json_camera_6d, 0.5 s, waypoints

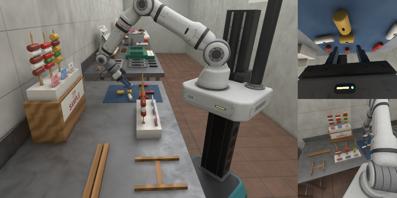R -120 -79 1188, 63 69 37, -11 -39 91, 50. Base. Camera 451, 1 -92 -39
{"arm": {"position": [-0.120, -0.079, 1.188], "rotation": [-0.773, 0.611, 0.172, -0.107, -0.393, 0.913], "gripper": 0.050}, "base": [0.000, 0.000, 0.000]}

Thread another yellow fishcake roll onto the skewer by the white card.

{"arm": {"position": [-0.120, -0.048, 1.202], "rotation": [-0.774, 0.603, 0.194, -0.077, -0.393, 0.916], "gripper": 0.050}, "base": [0.000, 0.000, 0.000]}
